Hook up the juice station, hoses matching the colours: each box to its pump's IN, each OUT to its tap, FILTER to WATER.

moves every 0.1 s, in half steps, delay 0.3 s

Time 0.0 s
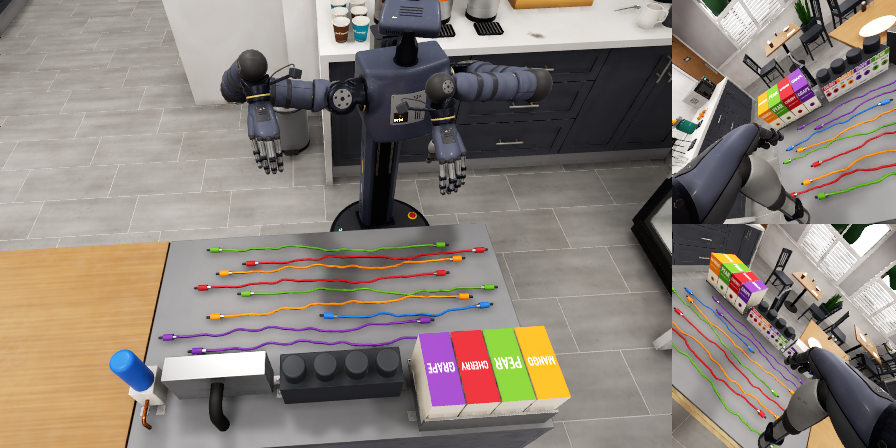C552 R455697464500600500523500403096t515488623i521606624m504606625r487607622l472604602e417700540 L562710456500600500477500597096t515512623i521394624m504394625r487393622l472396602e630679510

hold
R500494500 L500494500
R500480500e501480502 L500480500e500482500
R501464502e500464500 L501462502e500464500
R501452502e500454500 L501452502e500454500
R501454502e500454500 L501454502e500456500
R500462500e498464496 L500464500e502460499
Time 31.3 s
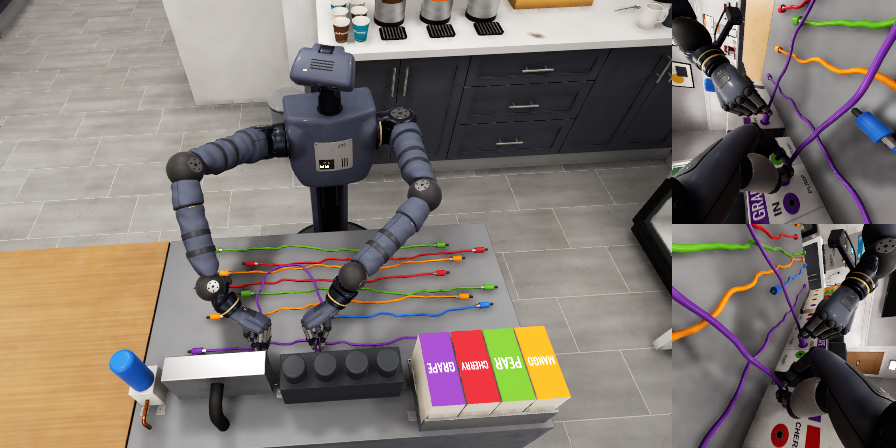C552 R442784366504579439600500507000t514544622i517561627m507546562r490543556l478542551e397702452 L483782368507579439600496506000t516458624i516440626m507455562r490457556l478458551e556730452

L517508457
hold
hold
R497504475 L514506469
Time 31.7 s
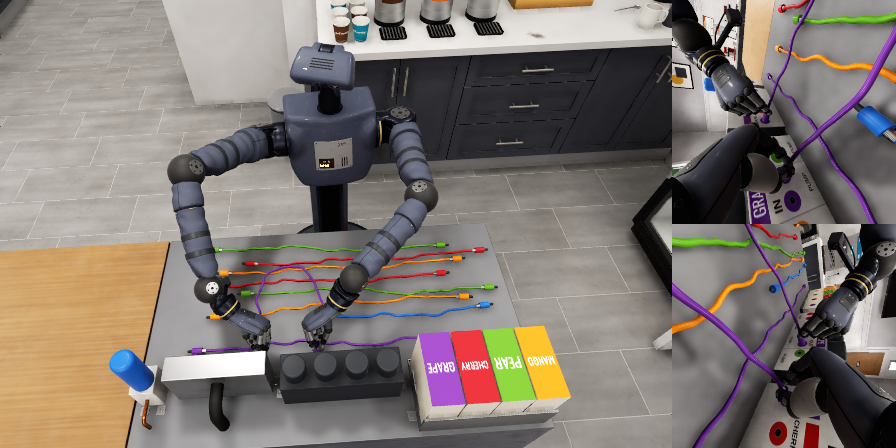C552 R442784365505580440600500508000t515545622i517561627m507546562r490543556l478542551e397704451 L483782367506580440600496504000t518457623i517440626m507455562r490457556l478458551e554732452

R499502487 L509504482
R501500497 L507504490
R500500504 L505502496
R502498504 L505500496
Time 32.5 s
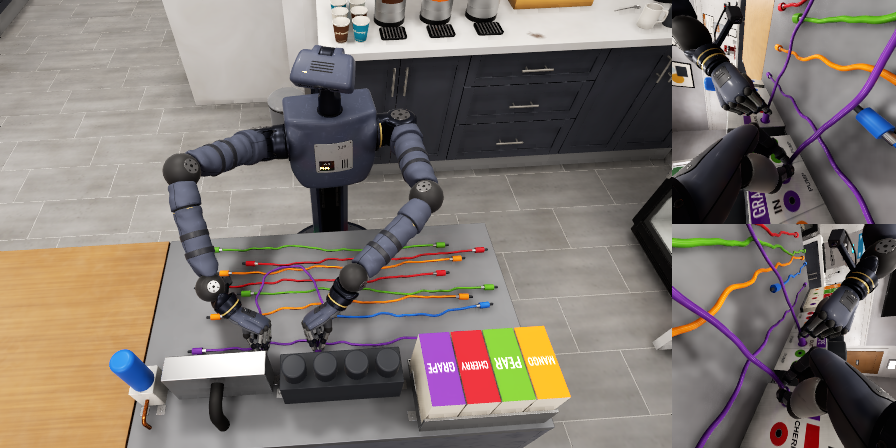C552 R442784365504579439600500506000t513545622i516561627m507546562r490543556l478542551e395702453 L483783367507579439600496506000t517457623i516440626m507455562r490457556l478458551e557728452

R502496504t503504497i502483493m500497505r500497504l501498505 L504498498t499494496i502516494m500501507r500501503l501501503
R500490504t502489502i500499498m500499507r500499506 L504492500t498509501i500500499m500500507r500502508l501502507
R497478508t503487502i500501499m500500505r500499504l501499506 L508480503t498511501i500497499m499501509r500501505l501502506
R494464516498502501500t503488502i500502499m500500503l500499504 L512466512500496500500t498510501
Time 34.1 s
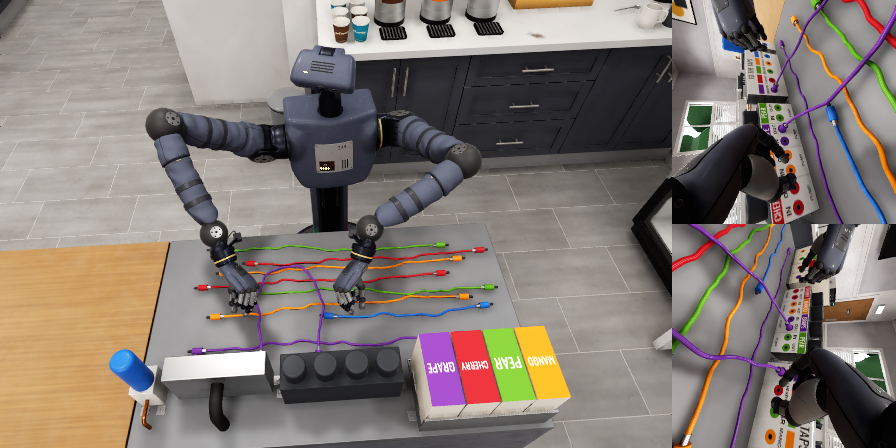C552 R428770389476576440593499462007t516531624i516563625m506543574r490540566l478539560e382685479 L509770390533576445587497549007t515469624i515438625m506456574r490460566l479461560e581706465

R463508524499538503500 L574508523497462497500
R462510522499538503500 L575510520497462497500e519500513
R465514519497538503500 L577516519499462498500e517500512
R466516516497536503500 L578518517499462498500
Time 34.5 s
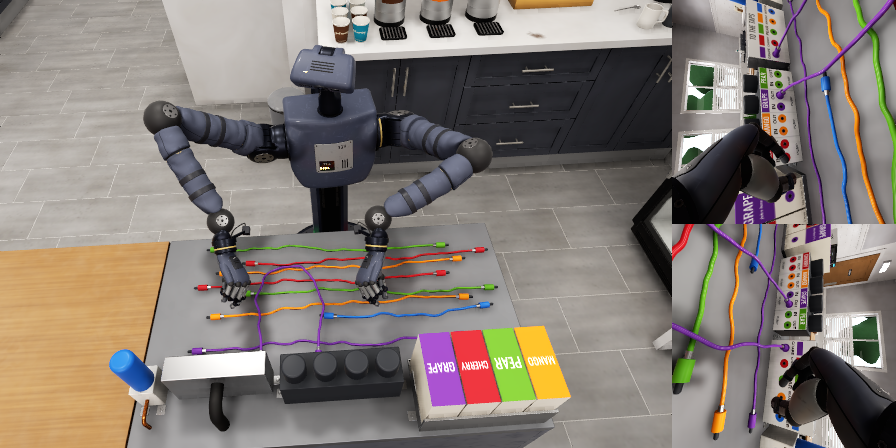C552 R419770395459575448578499438007t516531624i516563625m506543574r490540566l479539560e380684484 L526770397548575454570499571007t515469624i515438625m506456574r490460566l479461560e589706470

R467518511499534503500e496518482 L568520513498466496500
R473520508499528503500e487528482 L559522508498470496500
R479518503499522503500e490524483 L542520505499478498500
R485514500499514503500e500512485 L528514503499486498500
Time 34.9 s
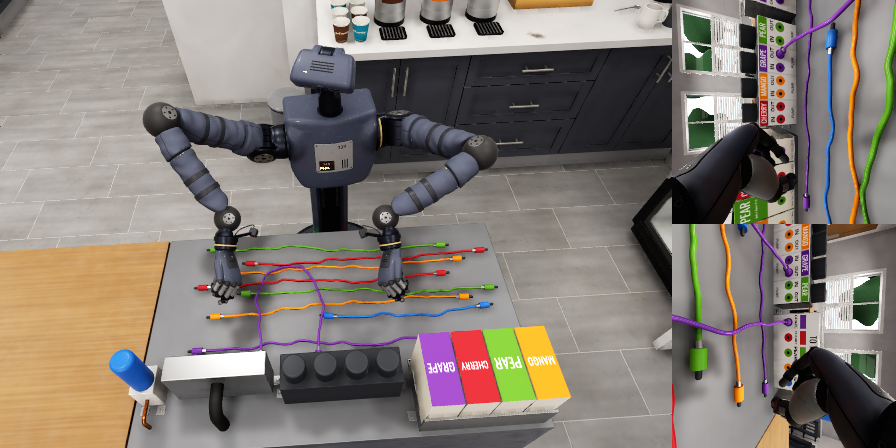C552 R410773400445573460559499419007t516531624i516563625m506543574r490540566l479539560e380685483 L543773402560574468548500588007t515469624i515438625m506456574r490460566l479461560e593707473

R494506501501508502500e502504490 L516508501499492498500
R500500500500502500500e501500497
hold
L498500501
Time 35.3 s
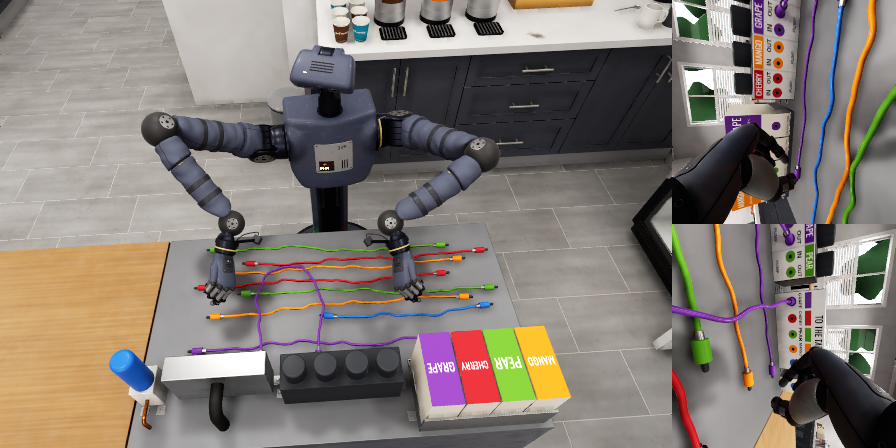C552 R405777401438572469544500410007t516531624i516563625m506543574r490540566l479539560e378689479 L553777404565572478532500595007t515469624i515438625m506456574r490460566l479461560e595709473

hold
hold
R500496500 L500496500
R500486500e500486500 L500486500e500486500
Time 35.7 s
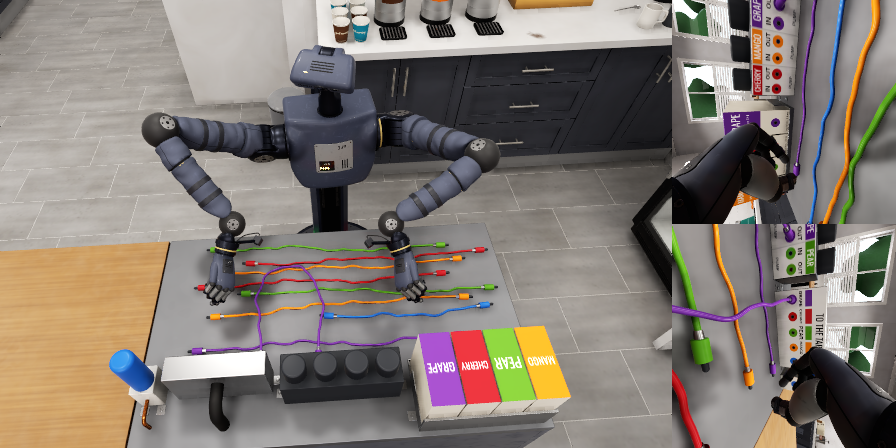C552 R405777401438572470543500410007t516531624i516563625m506543574r490540566l479539560e378689479 L554778404566572479531500595007t515469624i515438625m506456574r490460566l479461560e595709473

R501472502e501470497 L500470500e500470500
R501458502e500458500 L500458500e500458500
R501448502e500452504 L501448502e502454504
R500448500e500452504 L501448502e502452504
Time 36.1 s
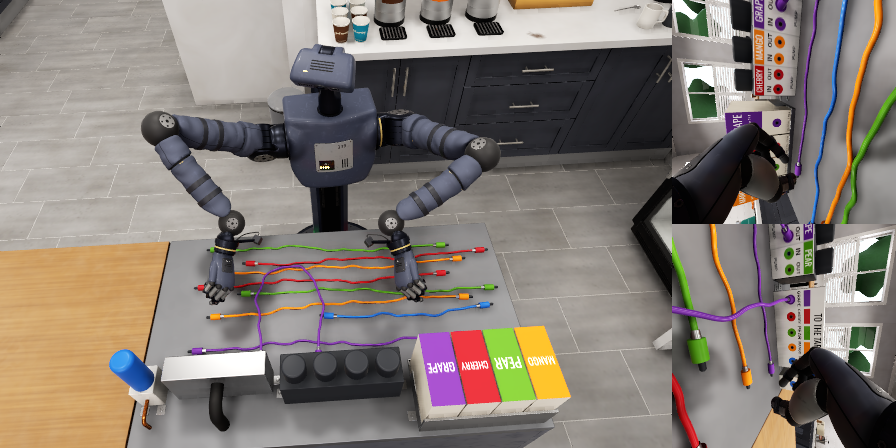C552 R405774401438572470543500410007t516531624i516563625m506543574r490540566l479539560e378688479 L554775404566572479531500595007t515469624i515438625m506456574r490460566l479461560e595708473

R500452500e501454502 L500454500e501454502
R500456500e500456500 L500458500e500458500
R500456500e500458500 L500456500e500458500
R500458500e499458498 L500458500e500458500
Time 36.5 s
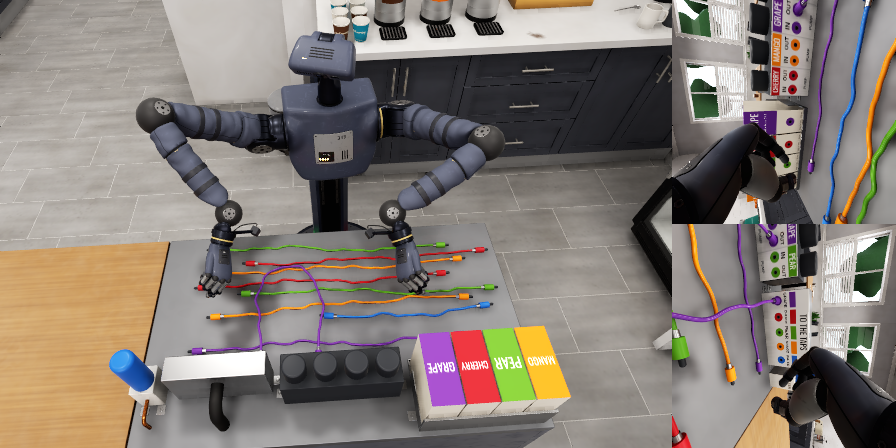C552 R405764401438572470543500410007t516531624i516563625m506543574r490540566l479539560e378678480 L554765404566572478531500595007t515469624i515438625m506456574r490460566l479461560e595698473

R500458500e500458500 L500458500e500456500
R500460500e501460497 L500460500e500458500
R500470500e498466492 L500470500e498464496
R500486500e498482492 Le498480496
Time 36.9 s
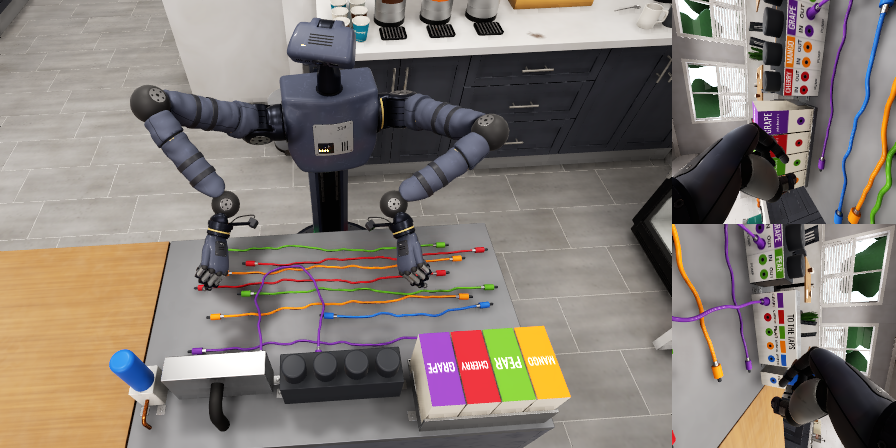C552 R405755401438572470543500410007t516531624i516563625m506543574r490540566l479539560e378669480 L554756404566572479531500595007t515469624i515438625m506456574r490460566l479461560e595689473

hold
L500500500
hold
hold
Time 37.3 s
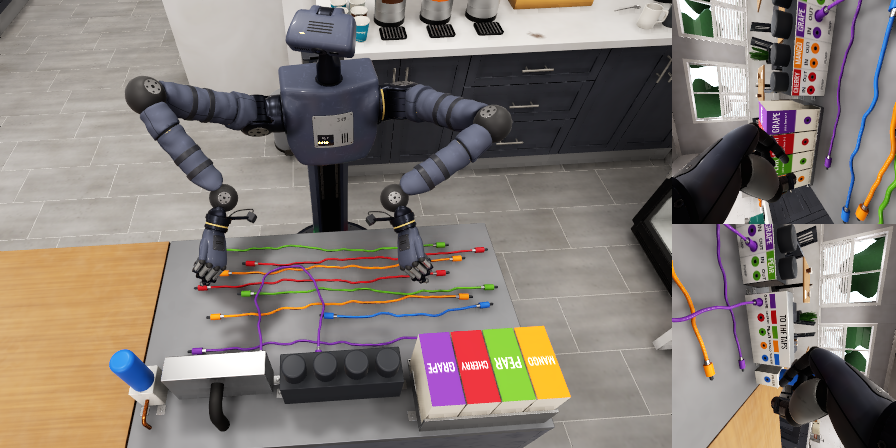C552 R405750401438572470543500410007t516531624i516563625m506543574r490540566l479539560e378662479 L554751404566572479531500595007t515469624i515438625m506456574r490460566l479461560e595682473

hold
R498498501
R489496501498504501500
R478492501498506501500
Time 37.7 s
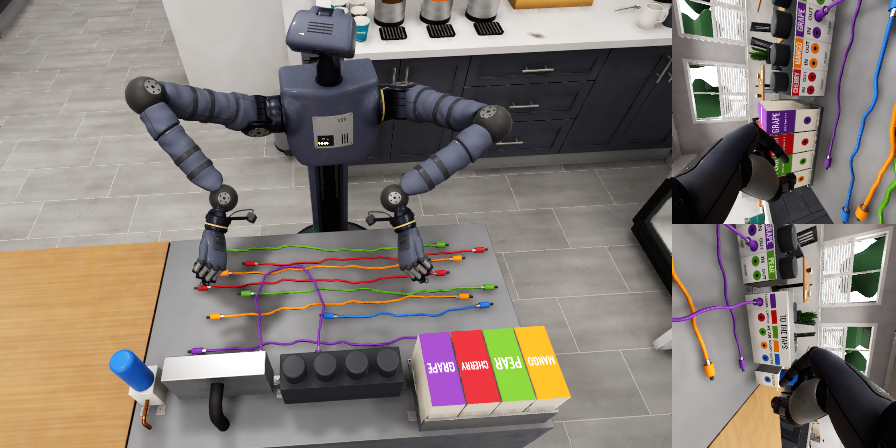C552 R405750401438572470543500410007t516531624i516563625m506543574r490540566l479539560e378662479 L554751404566572479531500595007t515469624i515438625m506456574r490460566l479461560e595682473

R466488503496510500500
R455486503494512501500
R443484506494516501500
R435484508494518501500
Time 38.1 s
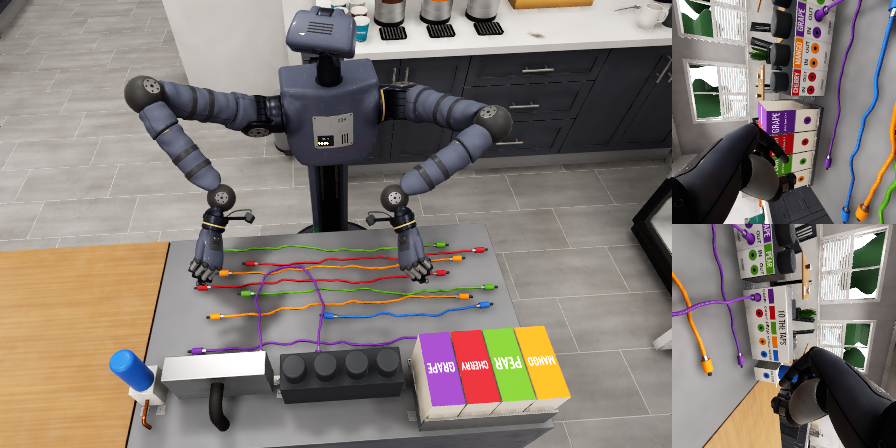C552 R402748401436572471541499409007t516531624i516563625m506543574r490540566l479539560e377662480 L554751404566572479531500595007t515469624i515438625m506456574r490460566l479461560e595682473

R428484511493522499500
R424488517493524499500e467522544
R422492523495524498500e464532545
R421500525494524496500e465534547
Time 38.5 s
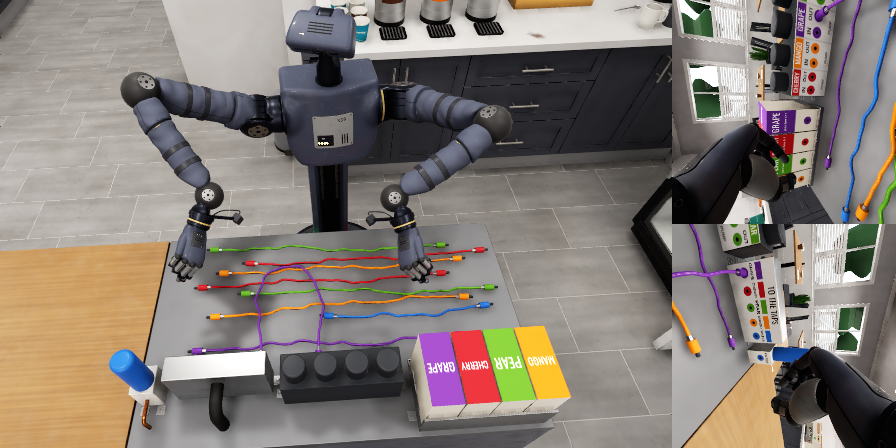C552 R389745403433570475529494405007t516531624i516563625m506543574r490540566l479539560e372664486 L554751404566572479531500595007t515469624i515438625m506456574r490460566l479461560e595682473

R423508529496526495500e466540545
R431518532497526493500e465550543
R442526531498524492500e467556537
R452536529500522491500e470564529
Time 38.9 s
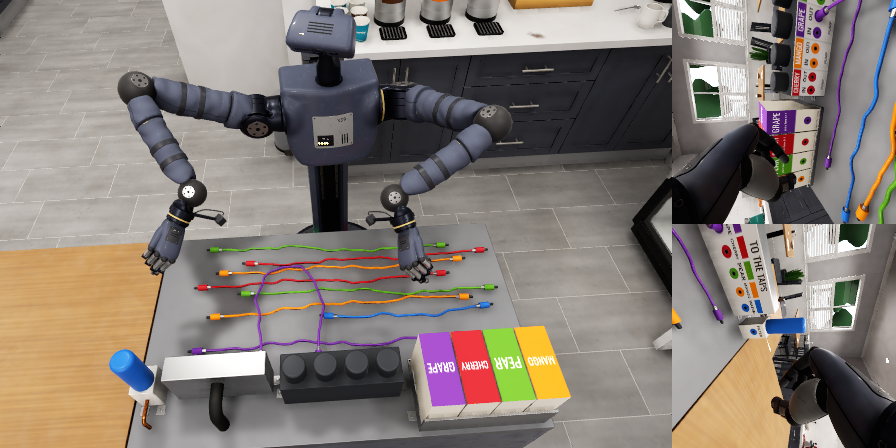C552 R372744408432571484511489401007t516531624i516563625m506543574r490540566l479539560e365670496 L554751404566572479531500595007t515469624i515438625m506456574r490460566l479461560e595682473

R463544526502520490500e473570523
R481552520501518488500e478572515
R497556512503514488500e482576504
R511556504506510489500e485578496
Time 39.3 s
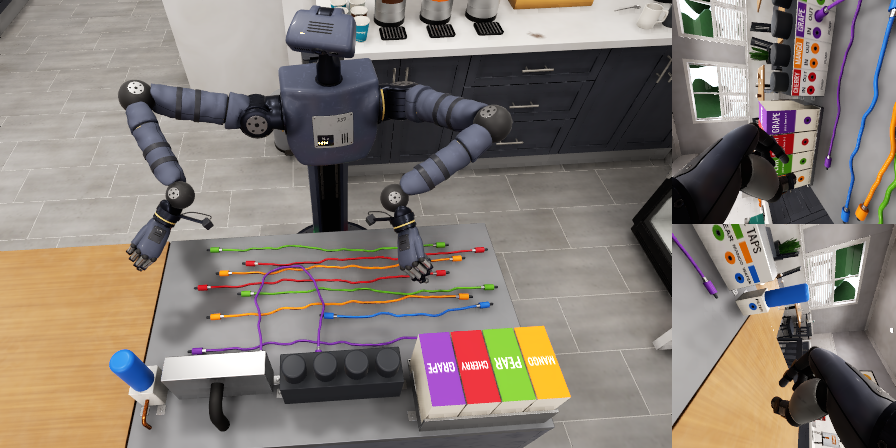C552 R361751415435576495493488401007t516531624i516563625m506543574r490540566l479539560e358682505 L554751404566572479531500595007t515469624i515438625m506456574r490460566l479461560e595682473

R524554495507506490500e492576482
R536552488507502492500e499568470
R546546481507498492500
R554536475506496495500
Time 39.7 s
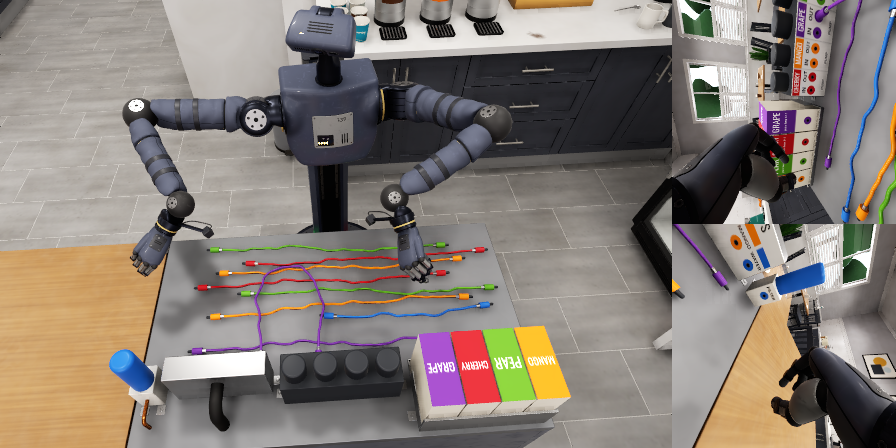C552 R361763417442581503483492402007t516531624i516563625m506543574r490540566l479539560e354697506 L554751404566572479531500595007t515469624i515438625m506456574r490460566l479461560e595682473

R561526470505494497500e512554450
R564518466504490500500e516534444
R565508464503488503500e521520440
R563502464504488505500e524516438
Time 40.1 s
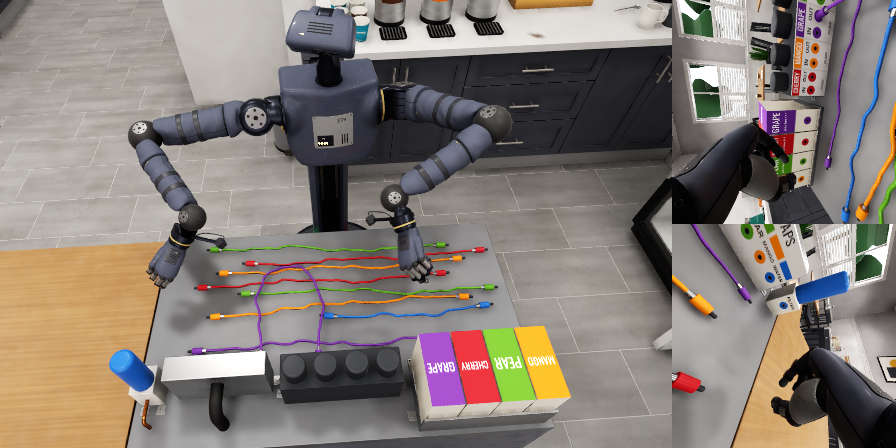C552 R371772413446584507484498401007t516531624i516563625m506543574r490540566l479539560e354711499 L554751404566572479531500595007t515469624i515438625m506456574r490460566l479461560e595682473

R561494465503488507500e522506443
R555488466502486510500e527504444
R549482468501488511500e525496449
R544478471499490512500e523490454
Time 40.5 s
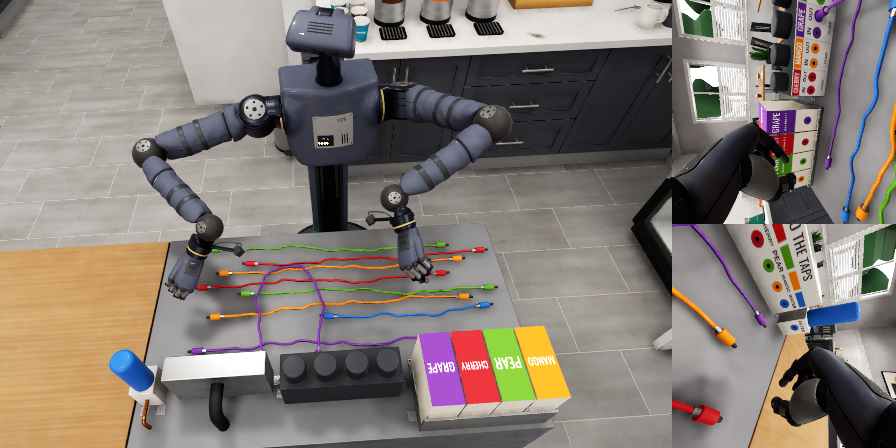C552 R385774405443582505493501400007t516531624i516563625m506543574r490540566l479539560e358717486 L554751404566572479531500595007t515469624i515438625m506456574r490460566l479461560e595682473

R538476473499490512500e523488459
R532478479499492512500e521486464
R527478481498492510500e516484473
R521478484499494507500e514488478
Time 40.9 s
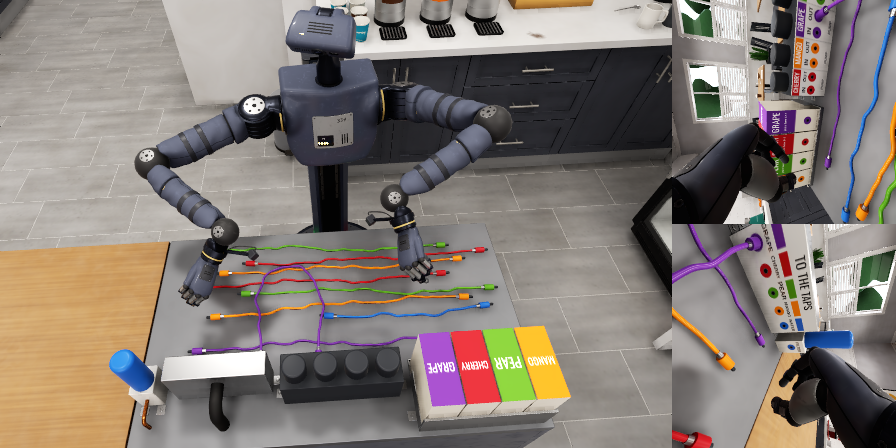C552 R395770398436577500501501400007t516531624i516563625m506543574r490540566l479539560e364717475 L554751404566572479531500595007t515469624i515438625m506456574r490460566l479461560e595682473

R516484488499496507500e511486482
R511488490499496507500
R506492495
R504496498
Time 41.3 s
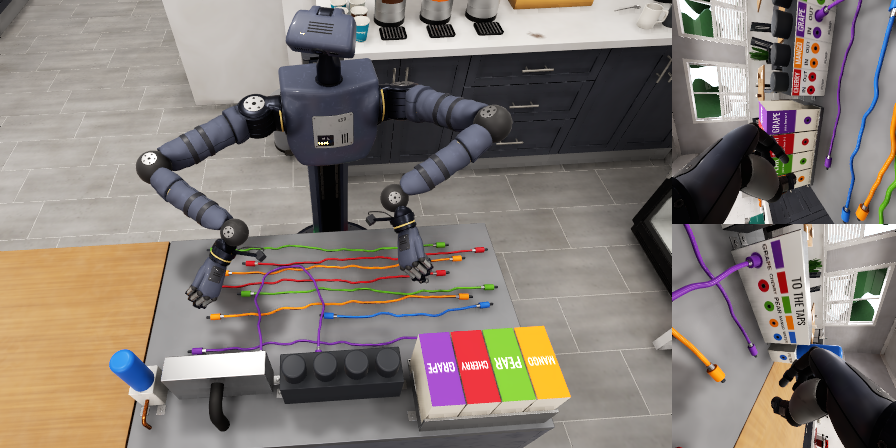C552 R400765394431573496506500400007t516531624i516563625m506543574r490540566l479539560e368714469 L554751404566572479531500595007t515469624i515438625m506456574r490460566l479461560e595682473

hold
hold
R500500500 L502502499
R501506493 L507508492500496500500
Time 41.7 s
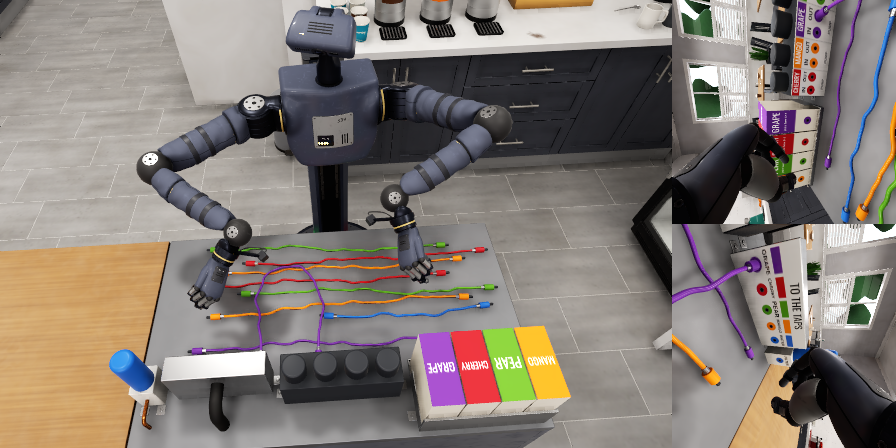C552 R401764393430571495508500400007t516531624i516563625m506543574r490540566l479539560e369712467 L554751404566572479531500595007t515469624i515438625m506456574r490460566l479461560e595682473

R501512484 L515516484500492500500
R502516475 L521528475500490500500
R500520471 L528542470500486500500
R503520468 L538554467499482498500
R502518466 L544562466499478498500e485538478
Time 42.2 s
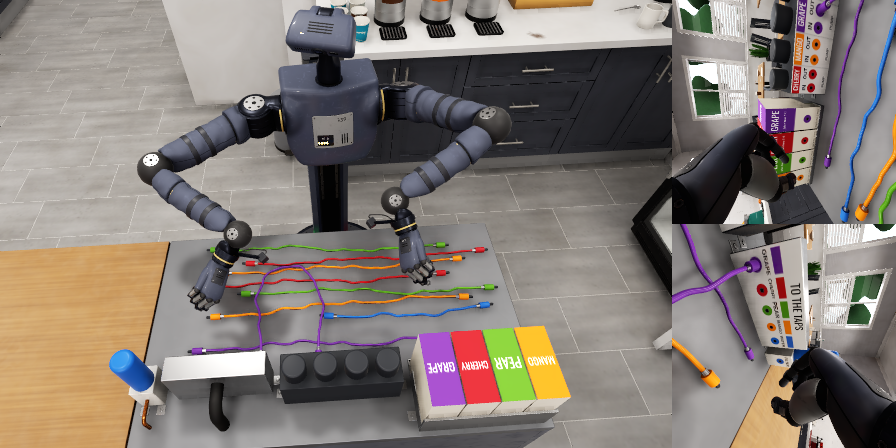C552 R401765391430571495508500400007t516531624i516563625m506543574r490540566l479539560e370713466 L555752402567572480528500596007t515469624i515438625m506456574r490460566l479461560e594683472

R504520465 L549564464499474498500e480540476
R501524464 L552560460499474498500e478540477
R502534457 L545558455499478498500
R503544450 L536558448500482500500
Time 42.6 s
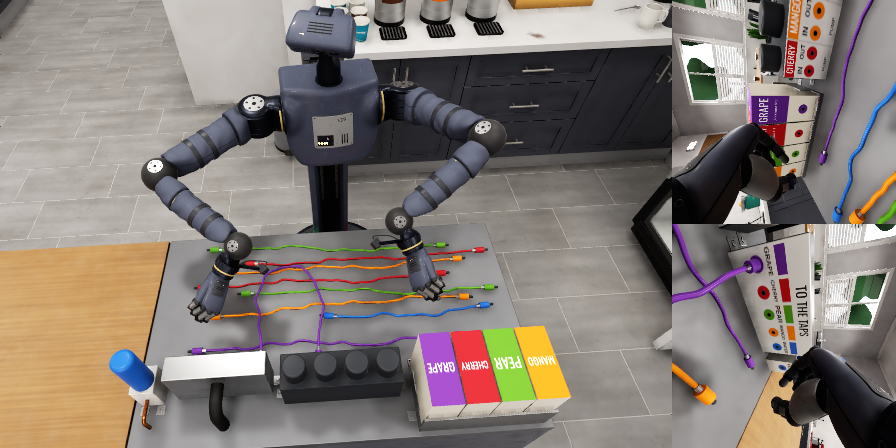C552 R401769385430571495507500400007t516531624i516563625m506543574r490540566l479539560e373715462 L563763396569571489515500599007t515469624i515438625m506456574r490460566l479461560e592691468

R503550454 L523556454500488500500
R502548466e528516478 L515552465500494500500
R501538482 L508540479
R500524491 L503526492497500499500
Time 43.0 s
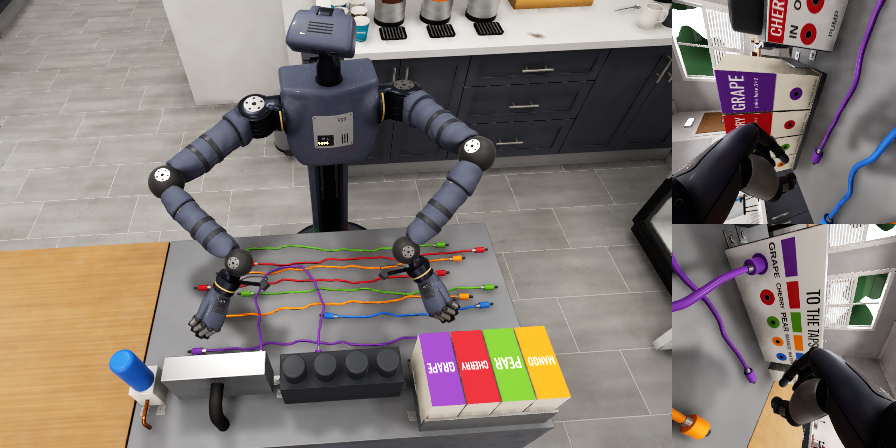C552 R402776376429571495507500400007t516531624i516563625m506543574r490540566l479539560e379718457 L573776387571571502498500600007t515469624i515438625m506456574r490460566l479461560e586700462

R501514497 L499512498
L500504500
R501500502
hold
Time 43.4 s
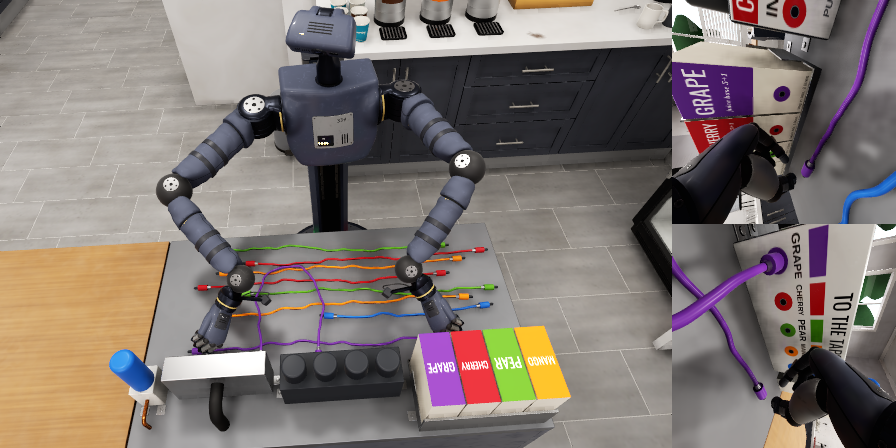C552 R402785370429571495507500400007t516531624i516563625m506543574r490540566l479539560e384721453 L575785381571571504495500600007t515469624i515438625m506456574r490460566l479461560e582708460

R501500502 L500502500
R501512502 L498512501500498500500
R503526501500498500500 L497524499
R500536500 L499534498500498500500
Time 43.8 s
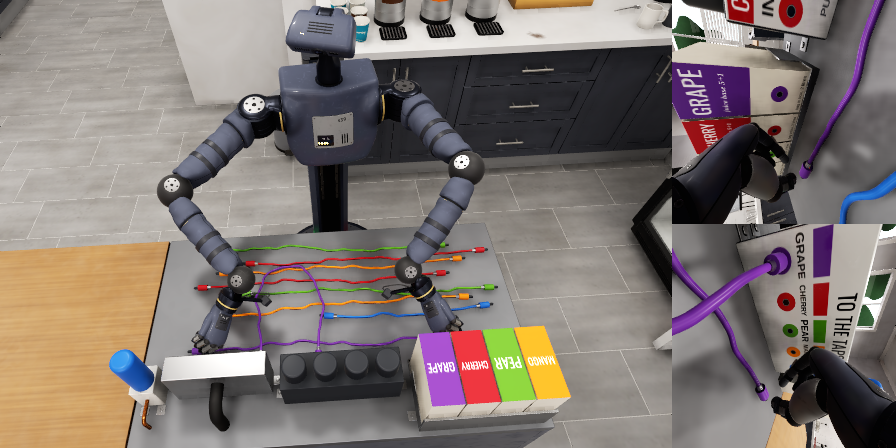C552 R402785370430571495508500400007t516531624i516563625m506543574r490540566l479539560e384721453 L575786381571571503495500600007t515469624i515438625m506456574r490460566l479461560e582708460

R498538501 L502538499
R498532501 L503532501
R500518500 L503520501
R500508500
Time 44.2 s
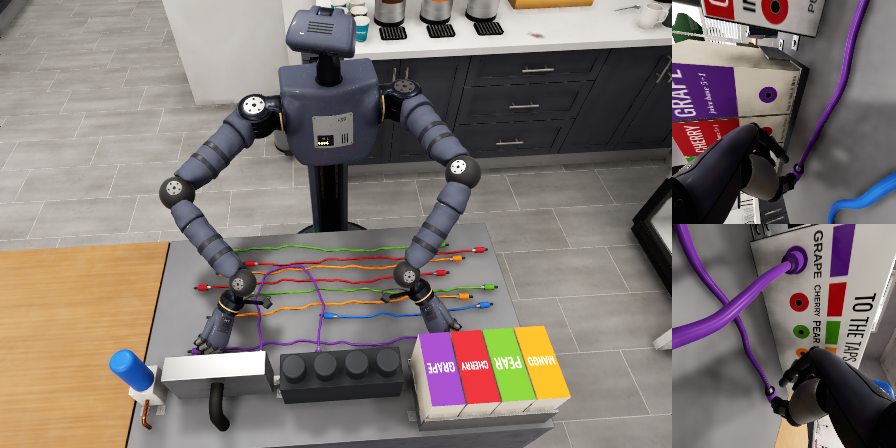C552 R402791370430571494508500400007t516531624i516563625m506543574r490540566l479539560e385724453 L575791381571571504494500600007t515469624i515438625m506456574r490460566l479461560e580712459

hold
L500500500
hold
Rt499503500i500498500 Lt500496500i500503500
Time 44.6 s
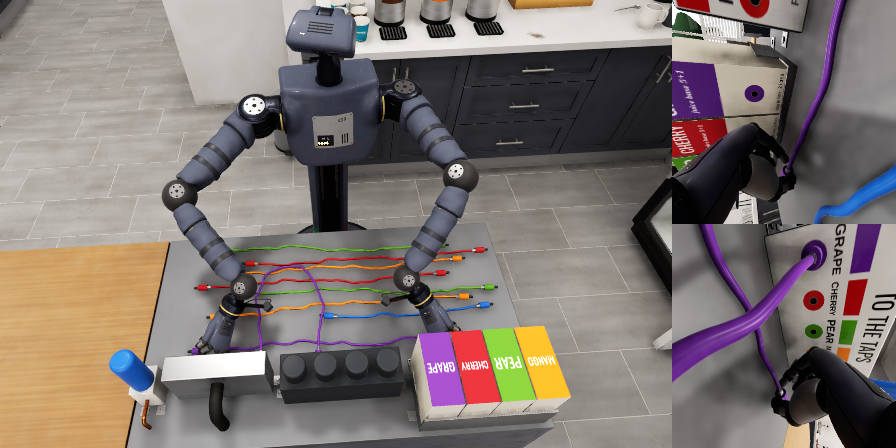C552 R402795370430571494508500400007t516531624i516563625m506543574r490540566l479539560e386726453 L575795381571571504494500600007t515469624i515438625m506456574r490460566l479461560e579715459

Rt499504500i500497500 Li500504500
Rt500504500 Lt500496500i500504500
R498498501t500504500i500497500 Lt500496500i500504500
Rt500504500i500497500 Lt500496500i500504500
Rt500504500i500496500 Lt500499500i500501500
Rt500501500i500501500 Lt502480492i503520491m500500499r500500498l500500498
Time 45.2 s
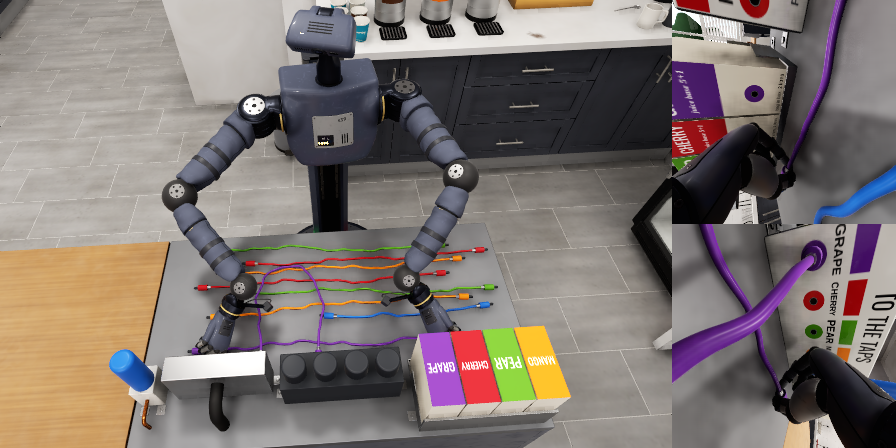C552 R402795370430571494508500400002t515535624i516560625m506543574r490540566l479539560e386726453 L575795381571571504494500600002t515465624i516441625m506456574r490460566l479461560e579715459

Rt502519492i503481492m500500498r500500499l500500498 Lt505462479i508537477m500500497r500500497
Rt505537479i508464479m500500497r500500497 Lt508450465i512547463r500500497l501500497
Rt509549465i512453465m500500497l501500497 Lm500500497r500500497
Rm500500497r500500497 Lm500500497r500500497l501499497
